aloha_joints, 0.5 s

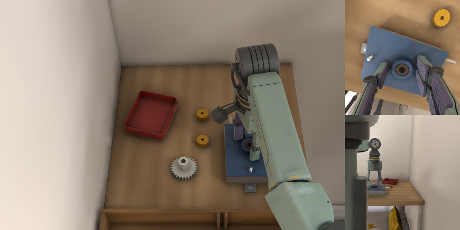R joints -40 107 71 115 66 99 -98, 601 -150 57, 0 0 -100, 31 -95 0, 50. Torso joints 556. Camera 691 514 992, 7 -62 -78, -100 -3 -6
[-0.693, 1.875, 1.238, 2.009, 1.151, 1.729, -1.718, 0.42, 0.556]

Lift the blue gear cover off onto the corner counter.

[-0.694, 1.874, 1.237, 2.010, 1.151, 1.729, -1.719, 0.08, 0.556]
